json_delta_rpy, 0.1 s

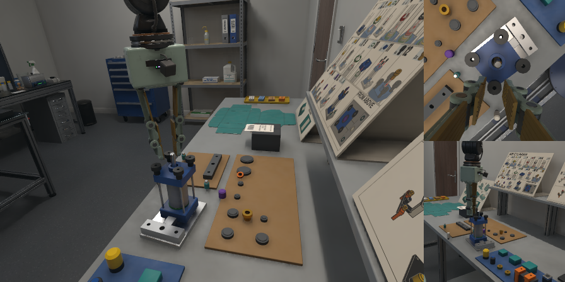R 631 187 986, 0 1 -100, -95 -30 0, 31. Camera 707 -368 1248, 6 91 -42, 99 -9 -5

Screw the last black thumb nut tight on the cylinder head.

{"arm": {"rotation": {"roll": 0.0, "pitch": 0.1, "yaw": 8.8}}}
